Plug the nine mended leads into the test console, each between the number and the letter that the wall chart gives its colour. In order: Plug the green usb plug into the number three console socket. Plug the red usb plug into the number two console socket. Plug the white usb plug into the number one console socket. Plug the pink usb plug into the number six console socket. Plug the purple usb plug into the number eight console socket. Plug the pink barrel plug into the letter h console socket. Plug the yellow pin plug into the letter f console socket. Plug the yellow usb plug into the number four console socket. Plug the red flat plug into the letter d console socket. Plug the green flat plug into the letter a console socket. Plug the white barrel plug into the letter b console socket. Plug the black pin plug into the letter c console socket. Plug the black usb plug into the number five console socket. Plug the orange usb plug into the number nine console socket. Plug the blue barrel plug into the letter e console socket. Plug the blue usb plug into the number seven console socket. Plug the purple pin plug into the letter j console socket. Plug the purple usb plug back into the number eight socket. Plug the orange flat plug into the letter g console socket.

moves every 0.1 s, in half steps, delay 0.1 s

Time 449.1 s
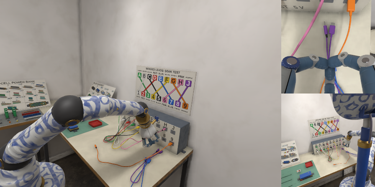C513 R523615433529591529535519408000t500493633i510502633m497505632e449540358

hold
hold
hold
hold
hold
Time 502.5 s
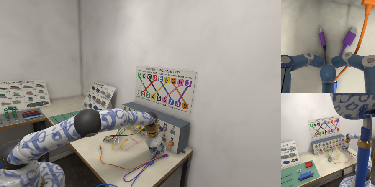C513 R530632435519596521544510411018t500485632i513508633m518490595e460554367

hold
hold
hold
hold
hold
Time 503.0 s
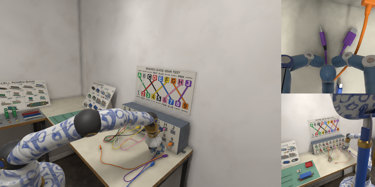C513 R530632435519596521544510411018t500485632i513508633m518490595e460554367

hold
hold
hold
hold
hold
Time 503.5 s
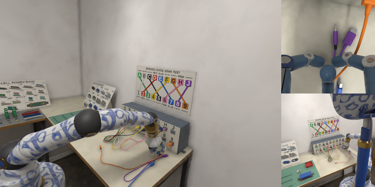C513 R530632435519596521544510411018t500485632i513508633m518490595e460554367

hold
hold
hold
hold
hold
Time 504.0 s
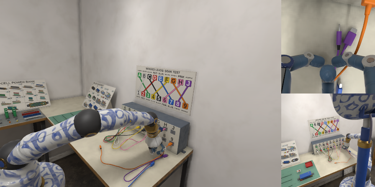C513 R530632435519596521544510411018t500485632i513508633m518490595e460554367

hold
hold
hold
hold
hold
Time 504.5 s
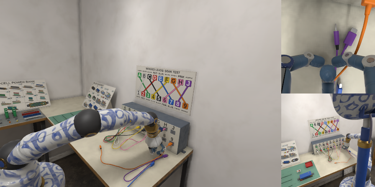C513 R530632435519596521544510411018t500485632i513508633m518490595e460554367

hold
hold
hold
hold
hold
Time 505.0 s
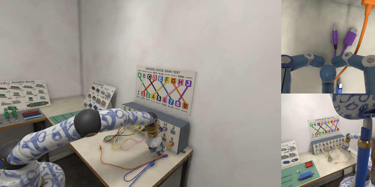C513 R530632435519596521544510411018t500485632i513508633m518490595e460554367

hold
hold
hold
hold
hold
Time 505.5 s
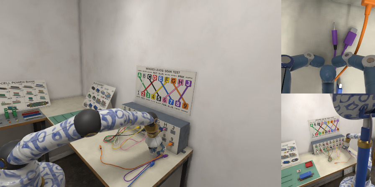C513 R530632435519596521544510411018t500485632i513508633m518490595e460554367

hold
hold
hold
hold
hold
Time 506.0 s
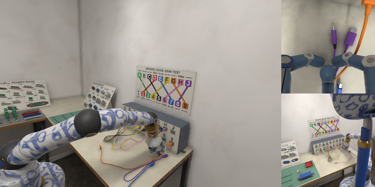C513 R530632435519596521544510411018t500485632i513508633m518490595e460554367

hold
hold
hold
hold
hold
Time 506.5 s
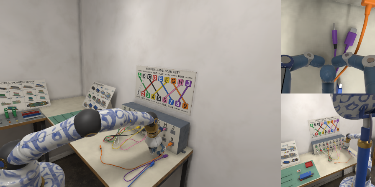C513 R530632435519596521544510411018t500485632i513508633m518490595e460554367

hold
hold
hold
hold
hold
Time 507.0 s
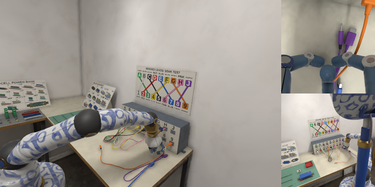C513 R530632435519596521544510411018t500485632i513508633m518490595e460554367

hold
hold
hold
hold
hold
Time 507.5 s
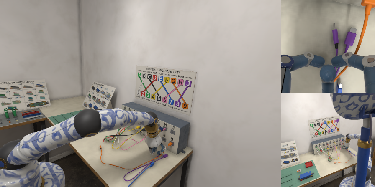C513 R530632435519596521544510411018t500485632i513508633m518490595e460554367

hold
hold
hold
hold
hold
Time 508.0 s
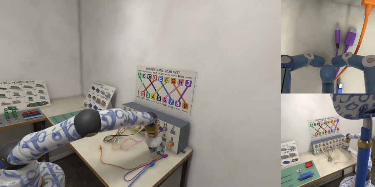C513 R530632435519596521544510411018t500485632i513508633m518490595e460554367

hold
hold
hold
hold
hold
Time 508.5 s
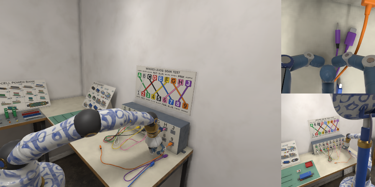C513 R530632435519596521544510411018t500485632i513508633m518490595e460554367

hold
hold
hold
hold
hold
